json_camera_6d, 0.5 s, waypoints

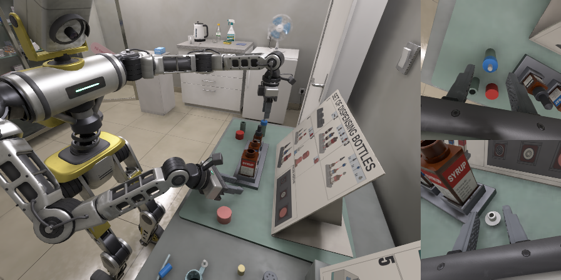R 78 140 645, 80 28 53, 34 53 -78, 36. L 234 -117 878, 0 83 56, -10 56 -82, 50. Camera 525, 0 -83 -56
{"right": {"position": [0.078, 0.140, 0.645], "rotation": [0.498, -0.802, -0.330, 0.337, 0.529, -0.779], "gripper": 0.036}, "left": {"position": [0.234, -0.117, 0.878], "rotation": [0.995, 0.055, -0.084, -0.100, 0.560, -0.822], "gripper": 0.050}}

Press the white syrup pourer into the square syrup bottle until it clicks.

{"right": {"position": [0.085, 0.146, 0.653], "rotation": [0.498, -0.802, -0.330, 0.336, 0.529, -0.779], "gripper": 0.000}, "left": {"position": [0.234, -0.117, 0.878], "rotation": [0.995, 0.055, -0.084, -0.100, 0.560, -0.822], "gripper": 0.050}}
